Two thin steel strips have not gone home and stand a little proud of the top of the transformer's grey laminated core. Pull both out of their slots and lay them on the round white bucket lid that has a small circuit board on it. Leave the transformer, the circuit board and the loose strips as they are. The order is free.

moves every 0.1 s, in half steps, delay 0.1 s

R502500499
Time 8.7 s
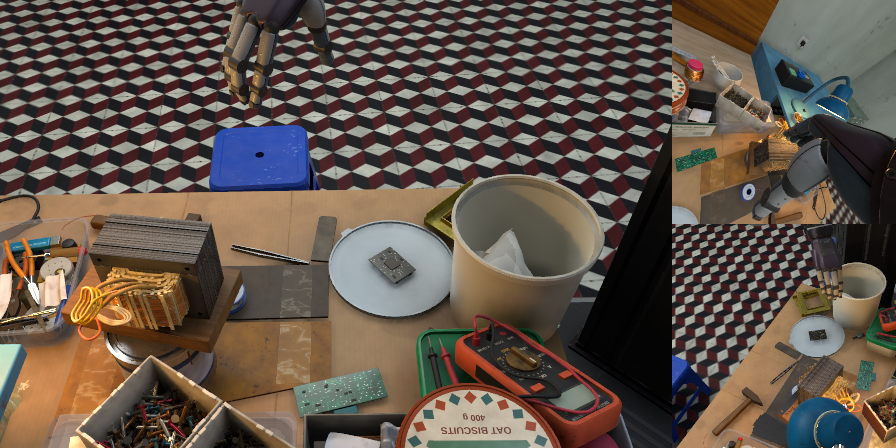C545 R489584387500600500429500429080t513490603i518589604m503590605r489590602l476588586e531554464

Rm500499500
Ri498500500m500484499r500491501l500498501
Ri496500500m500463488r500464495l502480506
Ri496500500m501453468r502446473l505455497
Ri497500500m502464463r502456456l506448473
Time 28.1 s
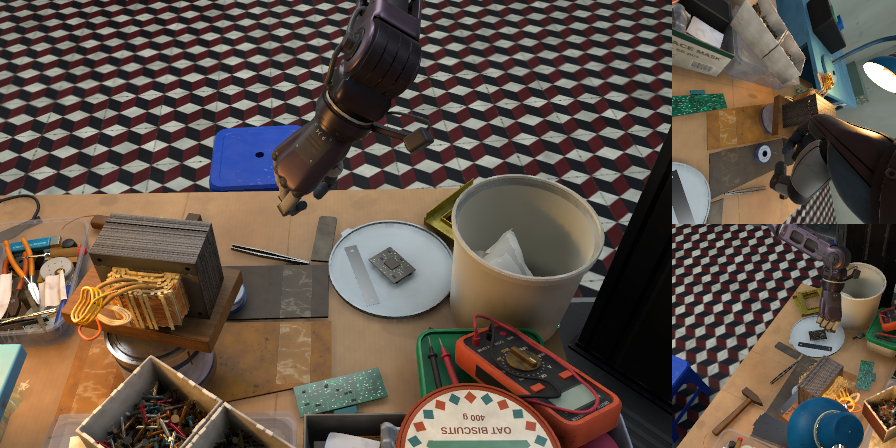C545 R489627389487594532425512435004t514527591i515552592m505536563r492534555l482533550e527568455

R449462479503466519500
R448468477503464519500
R448474477503464519500
R446480478503466519500
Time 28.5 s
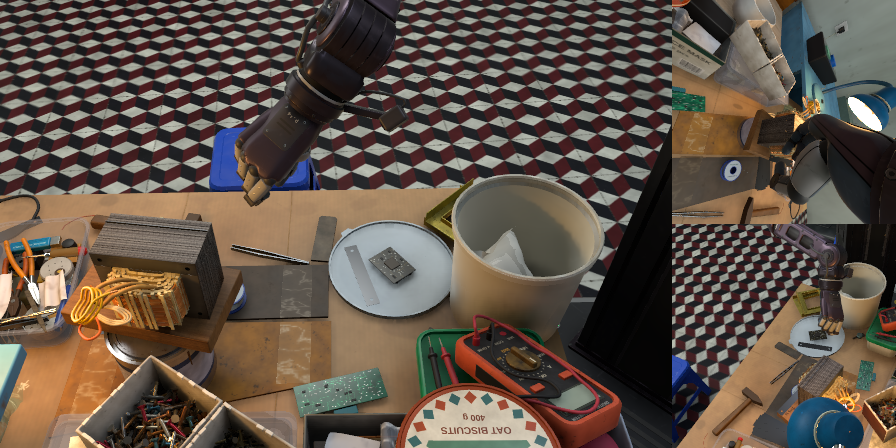C545 R478620385469591528442506419004t514527591i515552592m505536563r492534555l482533550e525566454

R445484476503466519500
R443488475503464519500
R443492477503464519500
R443496475503464519500
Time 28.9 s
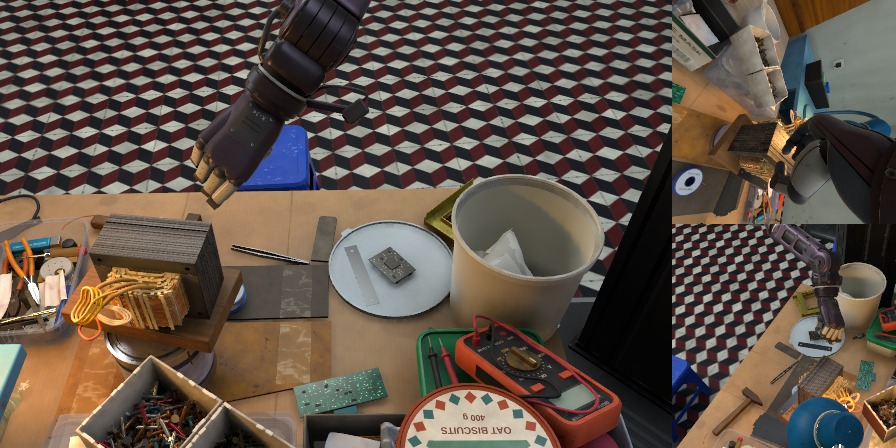C545 R466617380452585521463502407004t514527591i515552592m505536563r492534555l482533550e524568451

R449498479502470517500
R457498482502476513500
R472498489500484509500
R487498493500492504500
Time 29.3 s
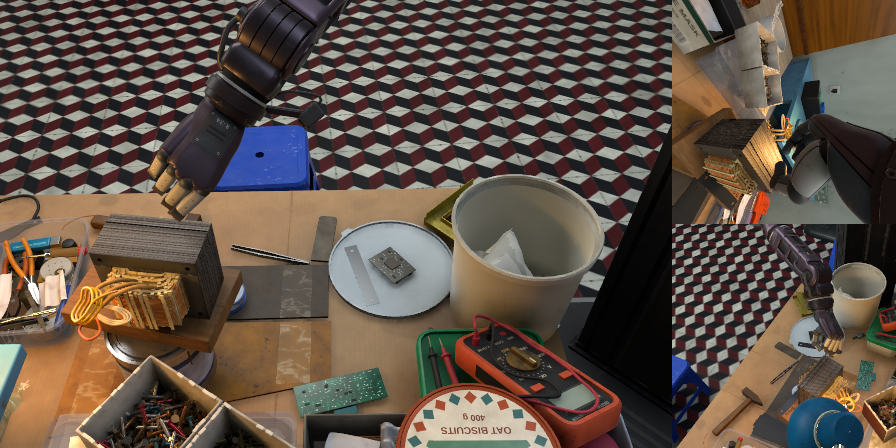C545 R455616376440579512482500402004t514527591i515552592m505536563r492534555l482533550e522570448

hold
hold
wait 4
R504498500
hold
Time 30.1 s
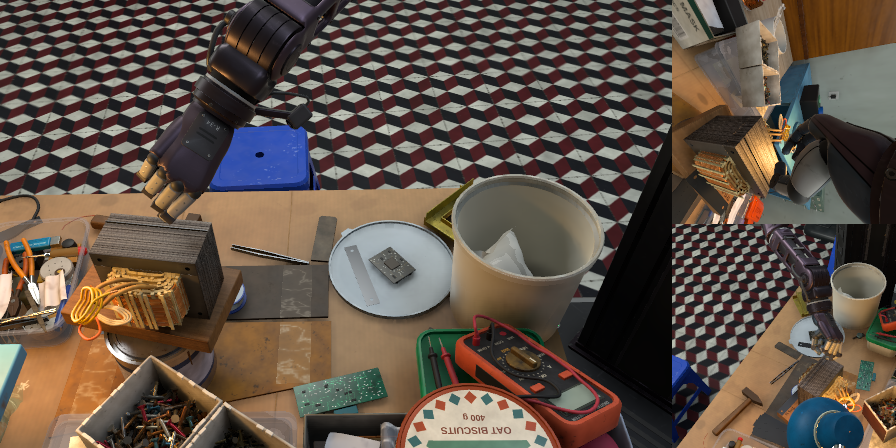C545 R455616376439579510484500401004t514527591i515552592m505536563r492534555l482533550e522570447

hold
hold
R489520501
R477540503500498500500
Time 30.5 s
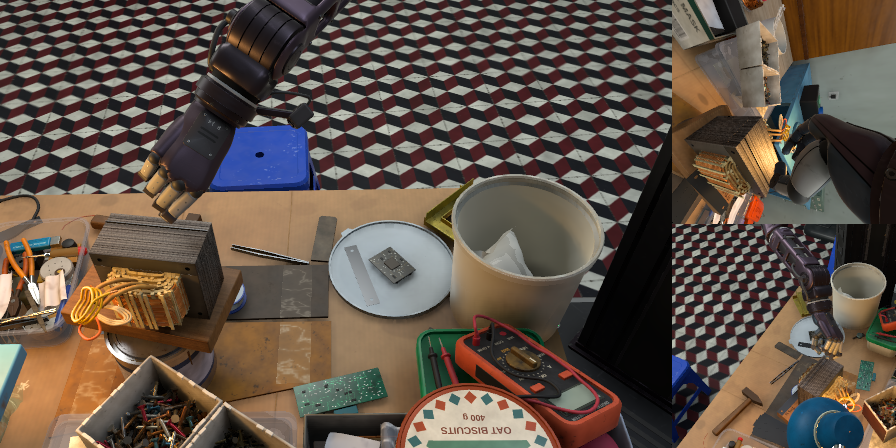C545 R454617376439579510483500401004t514527591i515552592m505536563r492534555l482533550e522571447

R477546503
R487538502t500506500i500495500
R496524502
R502512499
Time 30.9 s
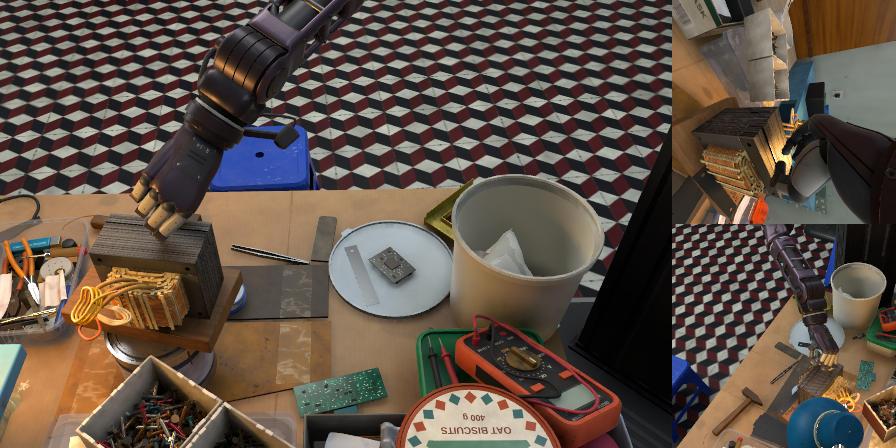C545 R451625376439579510484500401000t514531591i515549592m505536563r492534555l482533550e522575444

R502504499t500504500i501495500
R502502499i501495500
Rt500503500i501495500
R503502501t500502498i500497498
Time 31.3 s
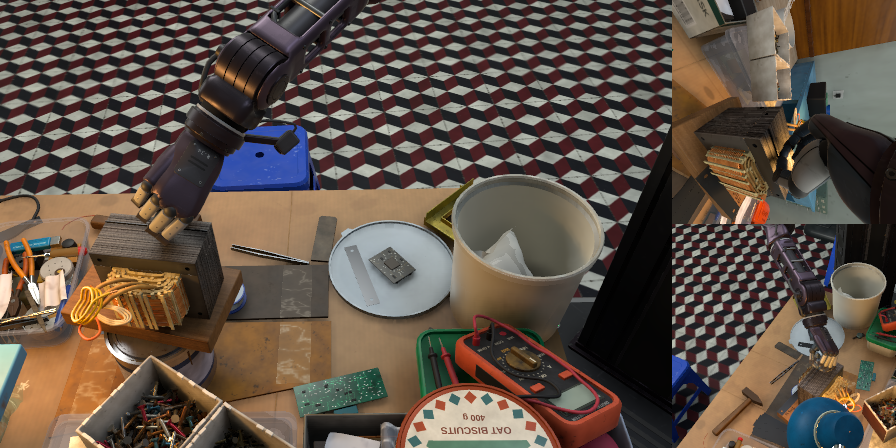C545 R451626376439579510484500401000t514534591i516544592m505536563r492534555l482533550e522575444

Rt502510493i502490493m500500498r500500498l500500499
Rt501507496i501493496m500500497l501500498
R502502499r500500497
Rt503514491i503487491m500500497l501500498
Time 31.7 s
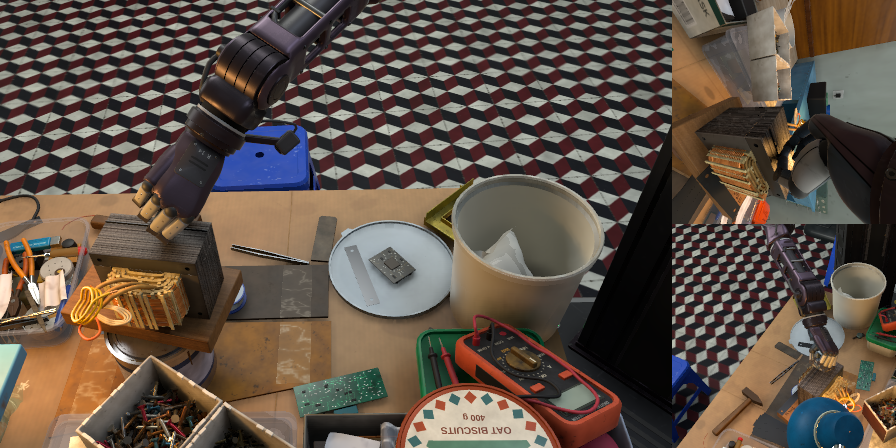C545 R451626377439579510484500401000t514535590i516543591m505536560r492534553l483533548e522575444

Rt505522483i505480483m500500497r500500498l500500498
Rt505523481i505479481r500500498l500500498
Rm500500497r500500498l500500498
R506502499r500500498
R519502497m500500497r500500498l500501498
R529502494r500501498
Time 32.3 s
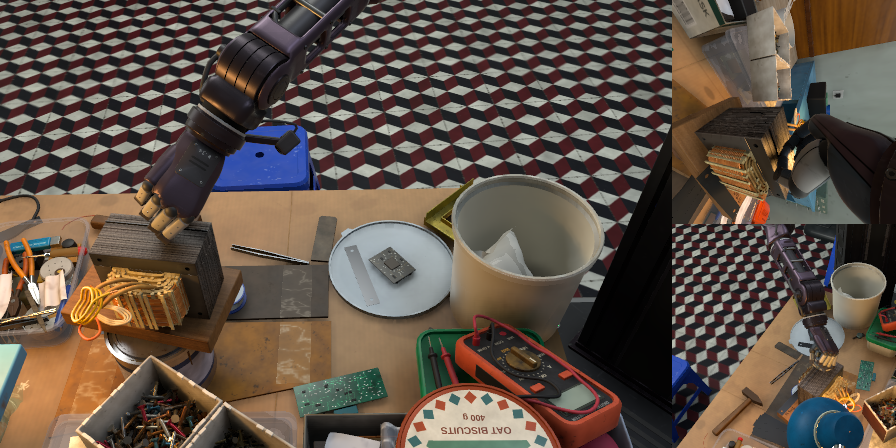C545 R451626377439579510484500401000t514535590i516543591m505537556r492533550l482533545e523575445

R535502493
R535502493m500501499r500501499l500501499
R535502493
R529502494
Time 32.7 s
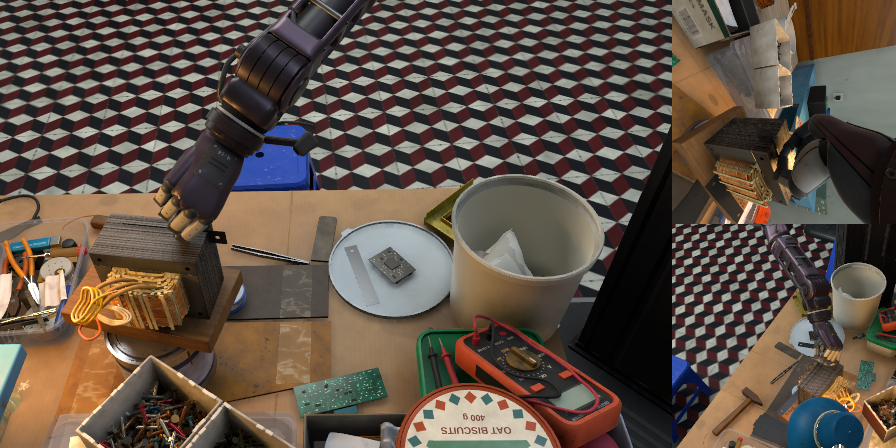C545 R457626376439579510484500401000t514535591i516543591m505537554r492534548l482534544e524575447

Rm500501499r499501499l500501499
hold
hold
R504498498t504519486i504483486
R505494497t501507496i501493496
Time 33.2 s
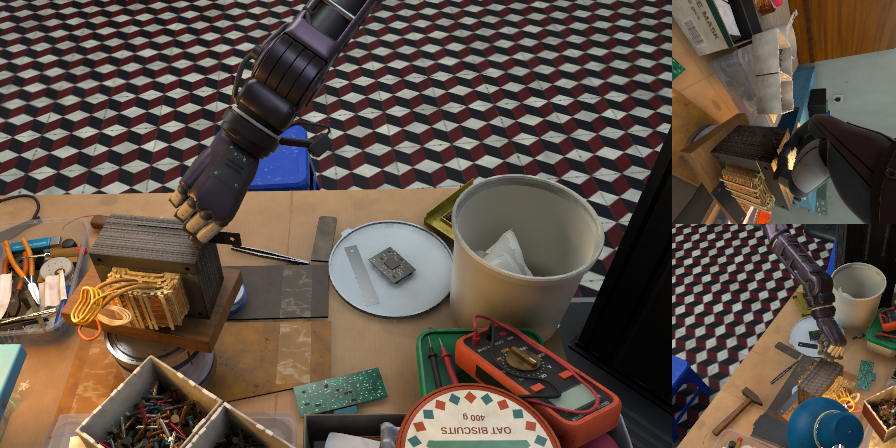C545 R460626375439579510484500401000t514535591i516543591m505538553r491535547l482536543e524575448

R510490497501500497500t500499500i500501500
R514490497499500494500t500496500i500503500
R522496495498500487500t500492500i498508500m500499503r500500501l501498502
R529506494496500484500m500500505r500499505l500499503
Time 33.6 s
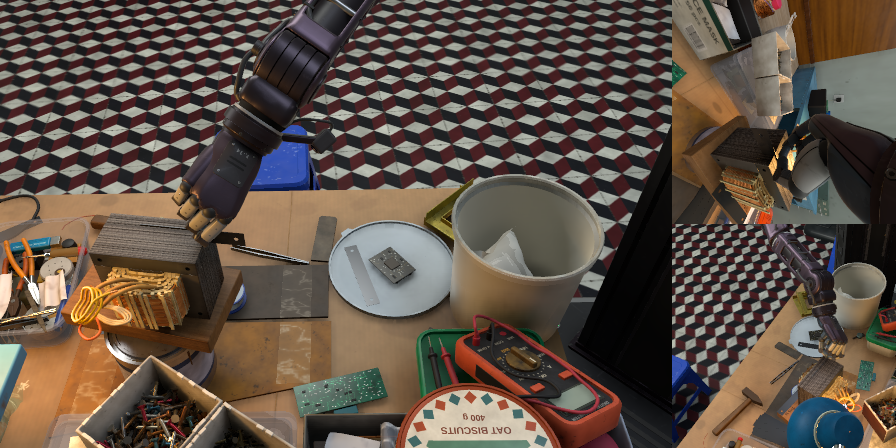C545 R462625375441581509484500401000t514533591i516545592m505538553r491535547l482536543e524574449

R522514495496500484500i499505500m500500505l500499503
R513522498498500487500m500500505r500499503l500499502
R504516498m500499504r500500502l501498503
R504506498501500497500m500499504
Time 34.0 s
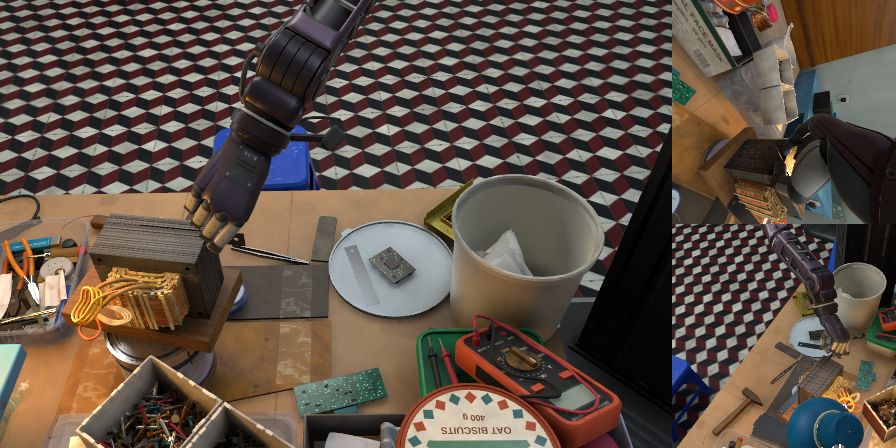C545 R466628374450586508484500401005t514527591i515552592m505538559r491534552l482534546e524574448

R504500498r500500502l501499502
Rr500500502
Rl500500501
Rt500505500i500495500r500500502l500501501
Rr500500501
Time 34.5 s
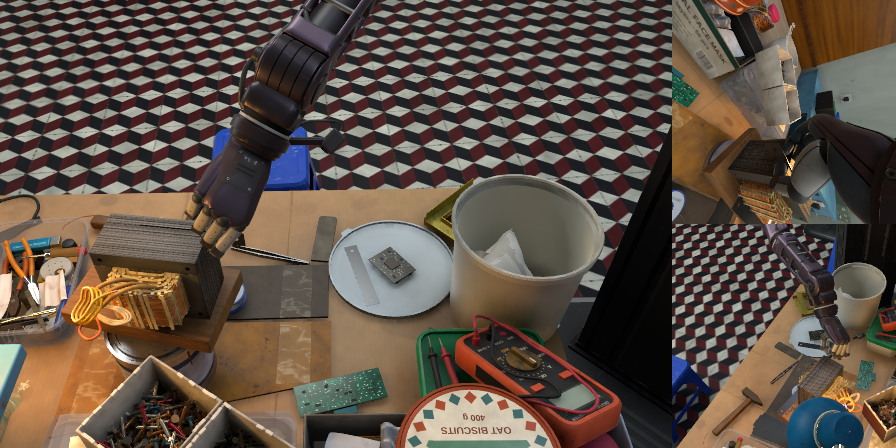C545 R466629374450586508484500401004t514527591i515552592m505537562r491534555l482532549e524574448

Ri500495500
Rt500503500i501495500
Rt500503500i501495500
Rt500503500
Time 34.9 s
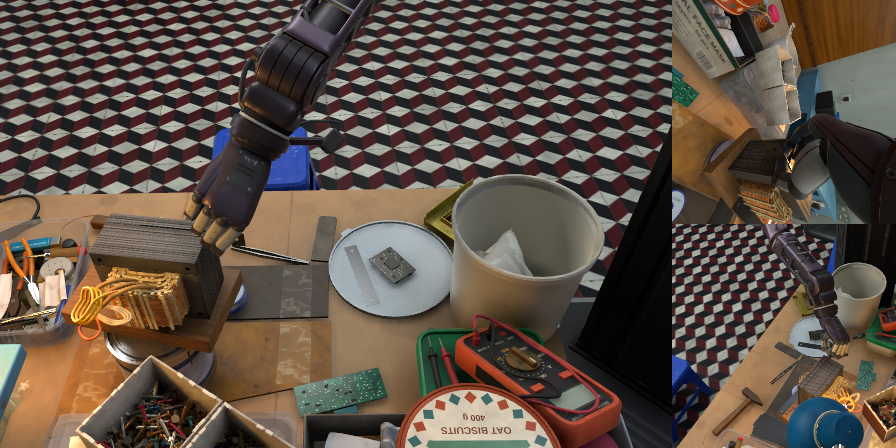C545 R466629374450586508484500401000t514532591i516545592m505537562r491534555l482533550e524574448

R508498498t500502500i500499500
R519498497t501508494i501492494m500500499r500500499
R533498494t503517488i504484487m500500497r500500497l500500498
R547498492t505522481i505479480
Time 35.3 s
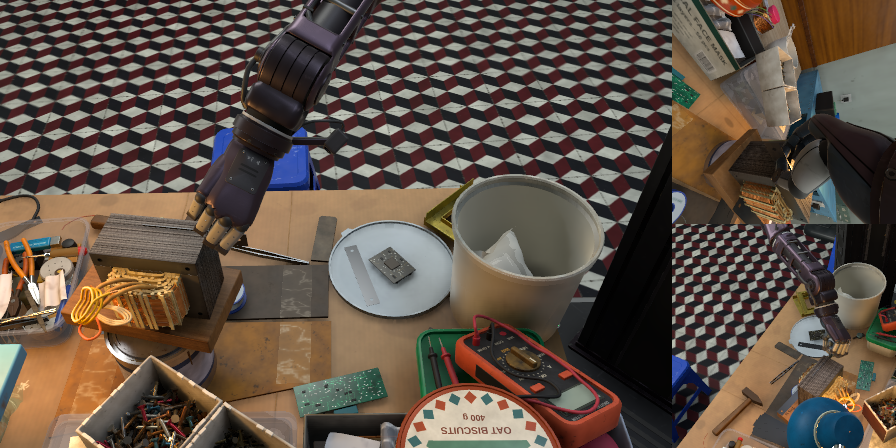C545 R468628374450586508484500401000t515534590i517543592m505537561r491534555l482533550e525574449

R558500491t504522482i504480481m500500497l501500498
R562498489t505523482i505479480m500500497r500500498l501501498
R563498488r500500498
R566496489m500500497r500500498l500500498
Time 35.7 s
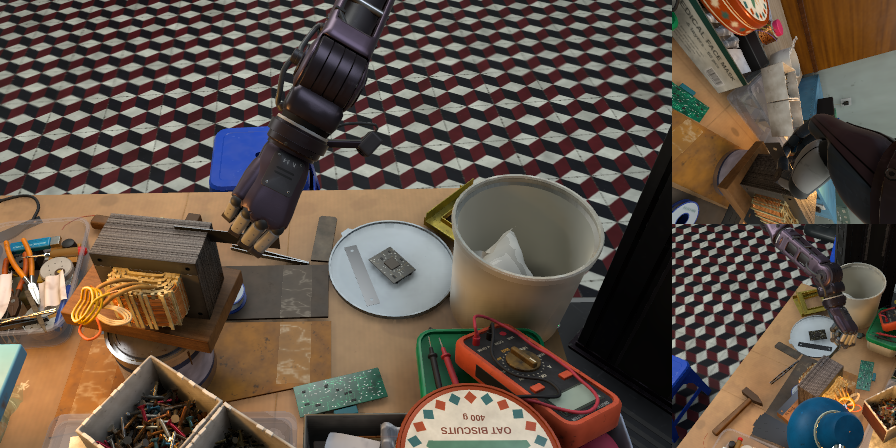C545 R479628372450586508484500401000t514534590i516543592m506537557r491534552l482534547e527574452

R564496490r500500498l500500498
R560496490
R543496492m500500498r500501498l500500498
R522498495
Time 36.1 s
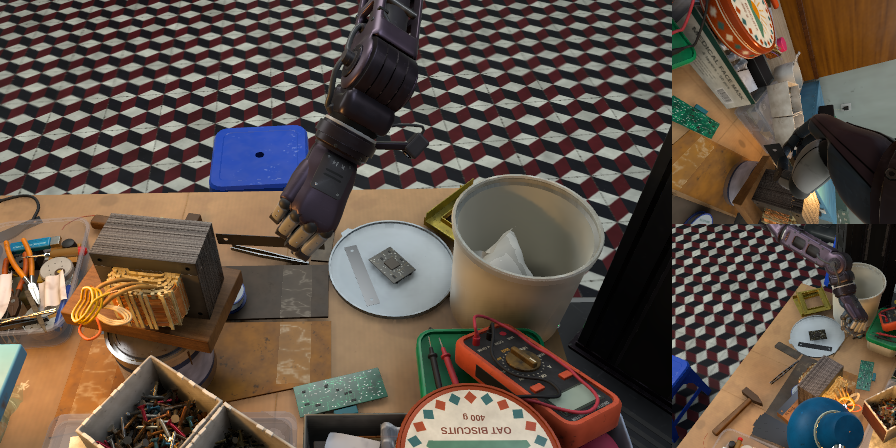C545 R491628370450586508484500401000t514535590i516543592m506537555r492534550l482534545e528575453

R506500499
Rm500501499r500501498l500501499
hold
R504500503
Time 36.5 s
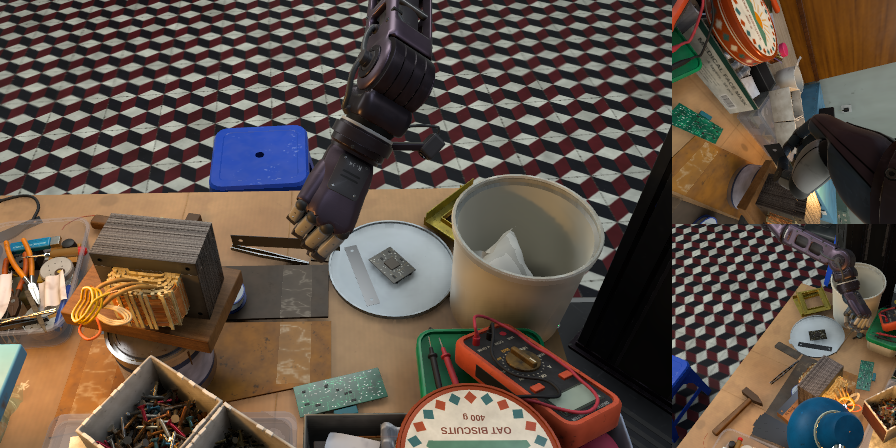C545 R493628370450586508484500401000t514535590i516543592m506537553r492535548l482534543e529575454

R514508520502498499500
R528518542506496499500
R543526566510496502500
R552532581513494500500
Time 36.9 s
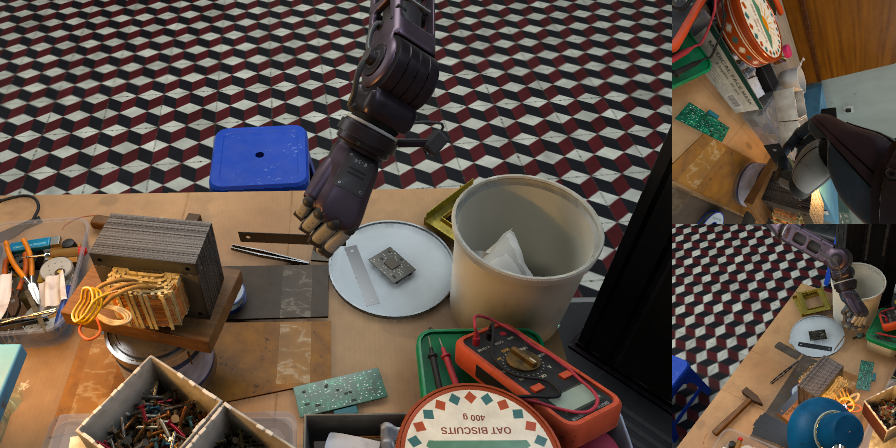C545 R496630376450586510486503401000t514535590i516543592m506538553r492535547l482535543e530569458

R558536587513492500500
R558538587515492499500
R560542586515492499500
R557544585515492499500
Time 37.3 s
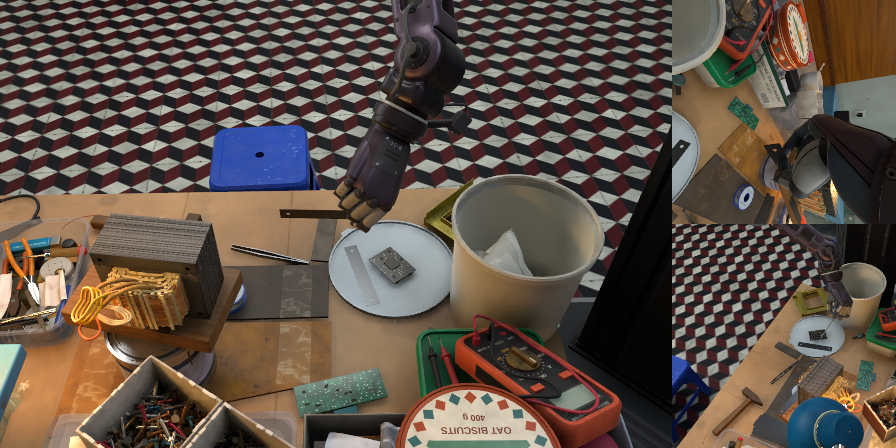C545 R507637393449585515491512401000t514535590i516543592m506538553r492535547l482535543e527551459

R555550586516492501500
R554556585516492501500
R551564577516492501500
R547572570518492500500
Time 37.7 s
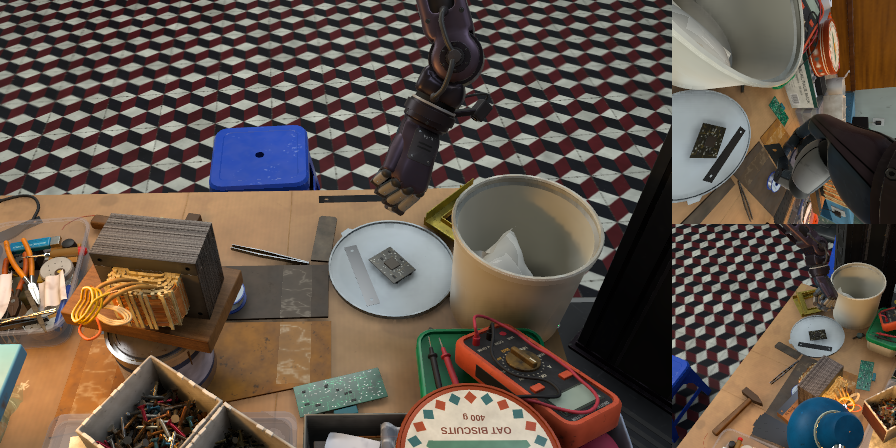C545 R518648410448583520497522402000t514535590i516543592m506538553r492535547l482535543e528551460

R540580561518492500500
R535586552515492499500
R524578535511494499500
R514562518507496501500
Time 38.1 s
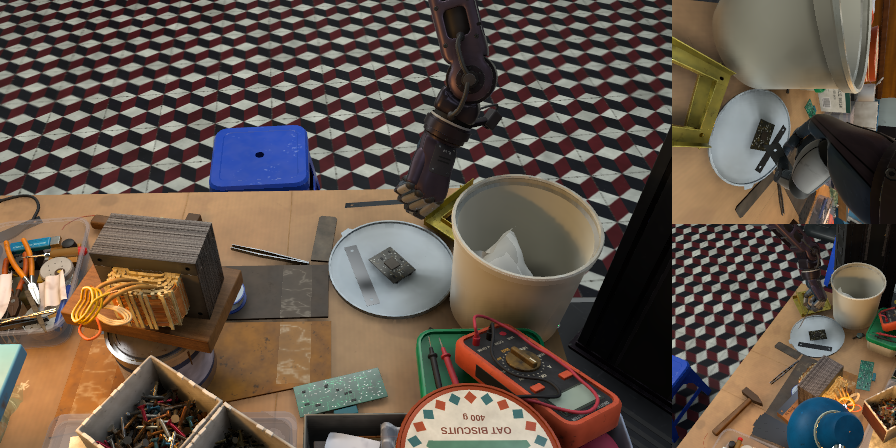C545 R526664423447580526502532405000t514535590i516543592m506538553r492535547l482535543e536565466

R505536504
hold
hold
hold
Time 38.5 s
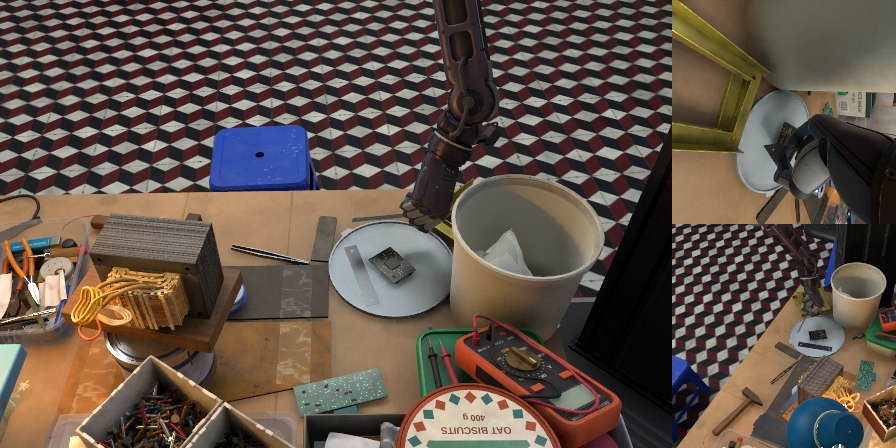C545 R527670424446580527503534406000t514535590i516543592m506538553r492535547l482535543e539569467

hold
hold
R498500496
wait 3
R499522498
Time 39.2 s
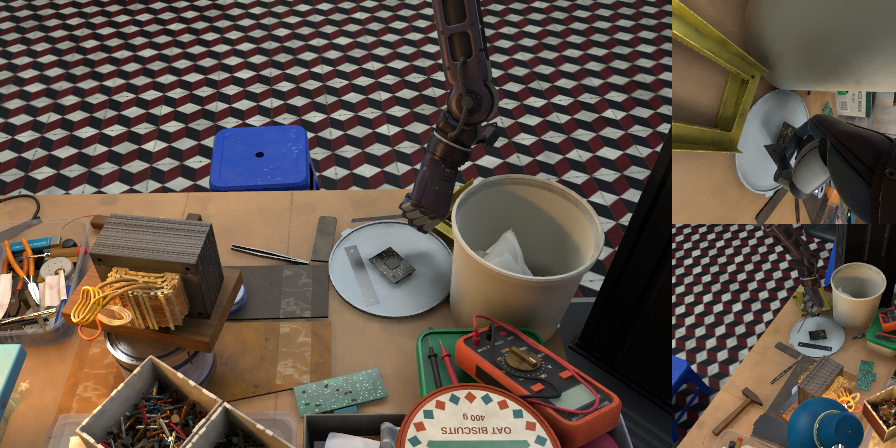C545 R527670424446580527503534406000t514535590i516543592m506538553r492535547l482535543e539569467

R499544498
R499548498
R499538498
R499528498
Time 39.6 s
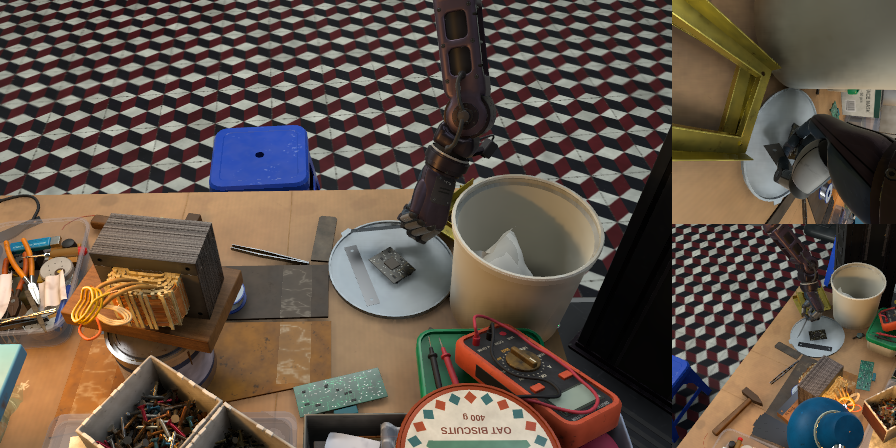C545 R526678424446580527503534406000t514535590i516543592m506538553r492535547l482535543e544577467

R501522497
hold
R500504500
hold
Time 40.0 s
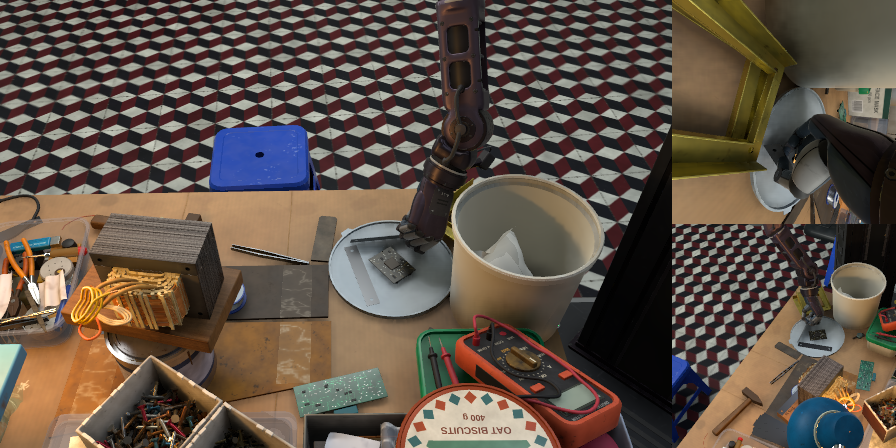C545 R526682424446580527503534406000t514535590i516543592m506538553r492535547l482535543e545580467

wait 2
R501498497t504513492i503487491
R501496497t501500500i500499500
R501494497t500498500i500502500
R501492497t500496500i500504500
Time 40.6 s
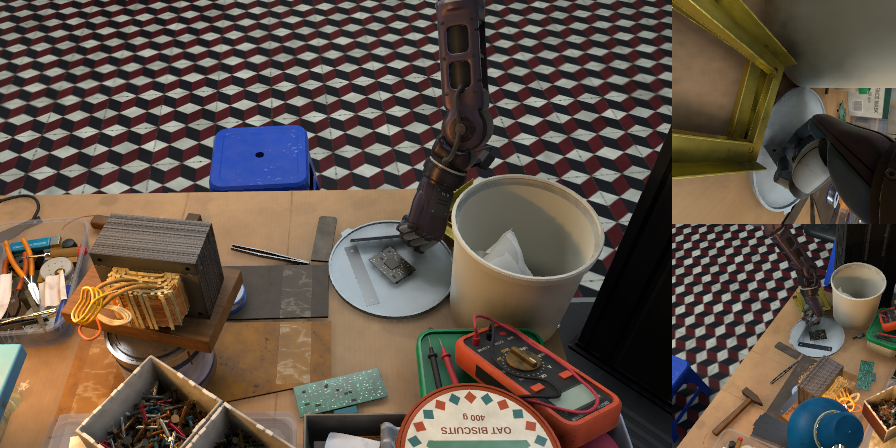C545 R526681424446580527503534406000t514534591i516544592m506538553r492535547l482535543e545579467

R500492496t500489500i499512500m500499502r500500501l500500501
R499490494t500489500i498511500m500499505r500498503l501498502
R500476496t501494500i499507500m500498506r500499505l500499504
R500456496t500496500i499505499m500499506r500499503l500499503
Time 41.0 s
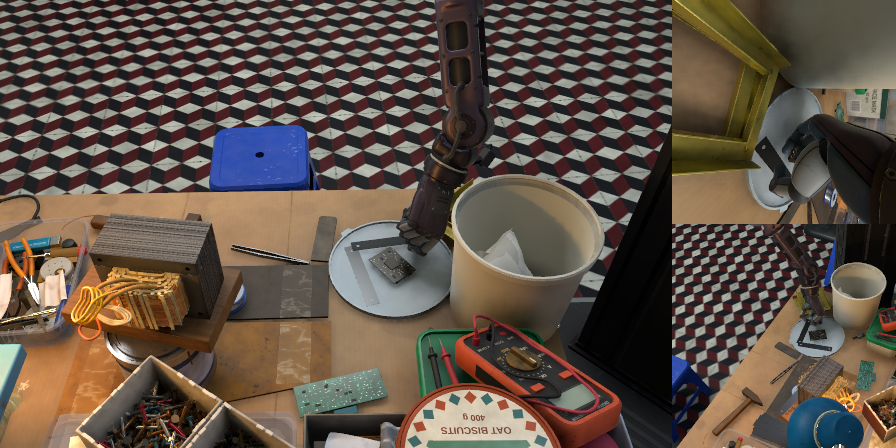C545 R526679423446580527503534406010t514523591i514555592m506536557r492534550l482533545e544577467

R491440491498502501500t499488501i498514499m500500504
R481430485496502502500t498485502i498515501m500501503r500500502l500500501
R472422481493504504500t499488501l500500501
R470414477490504503500
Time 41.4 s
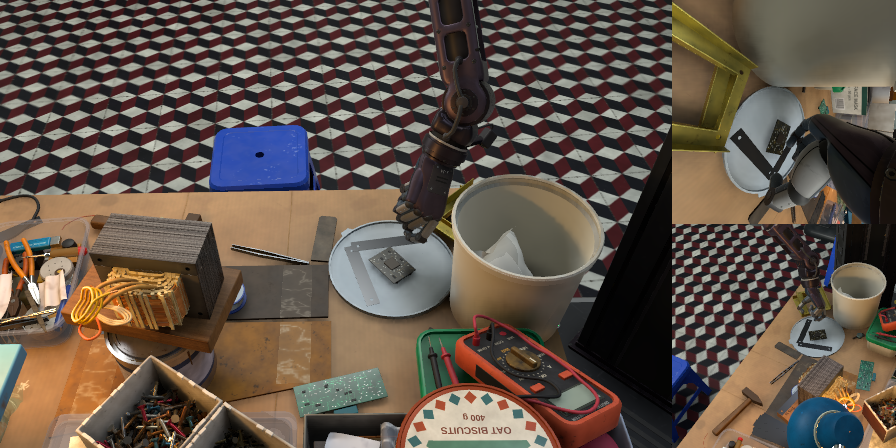C545 R523665421446580526501532405030t513510592i513569593m506537562r492534553l482533547e536565466

R469410473490504503500i500501500r500500502l501500501
R469414475493504504500t500499500l501500501
R473428478493504504500r500500502l500500501
R478446484495504503500l500500501
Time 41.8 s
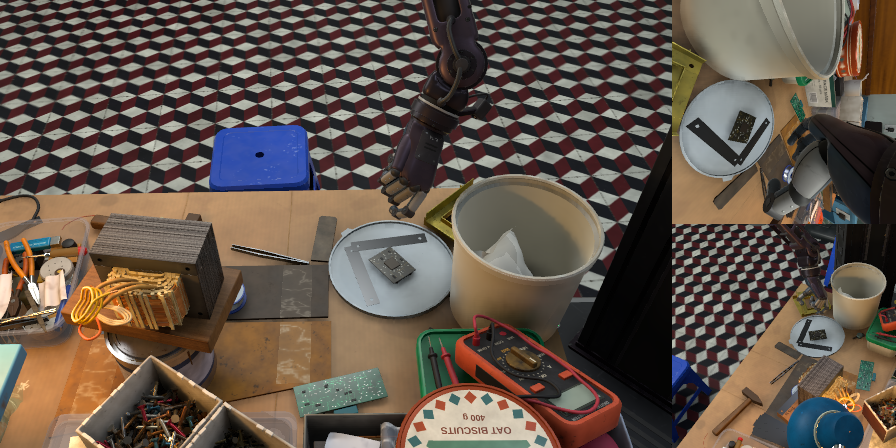C545 R517648416445580523498526403032t513508592i513570593m506537562r492534555l482533548e526548458

R488472490l500500501
Rl500500501
R500498500
hold
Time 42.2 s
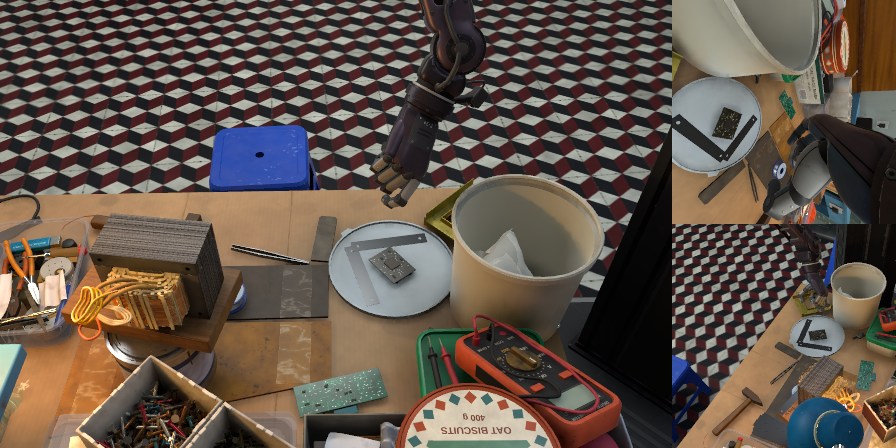C545 R515645415445580522497525403032t513508592i513570593m506537562r492534555l482533549e524544456

Rl501500501
R501500497
hold
hold
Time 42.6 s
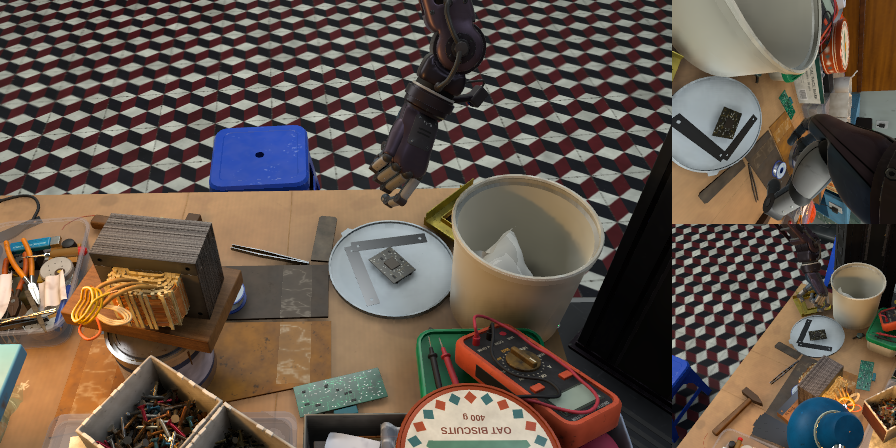C545 R515645415444580522497525403032t513508592i513570593m506537562r492534555l482533550e524544456

hold
hold
hold
hold
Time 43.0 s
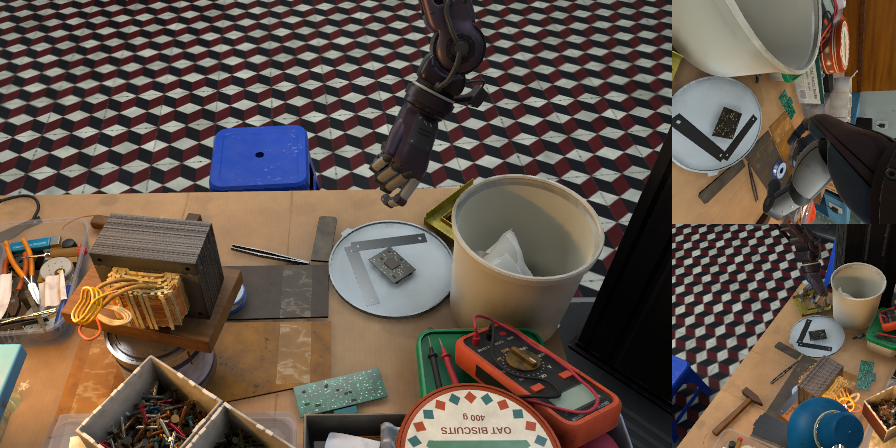C545 R515645415444580522497525403032t513508592i513570593m506537562r492534555l482533550e524544456

done
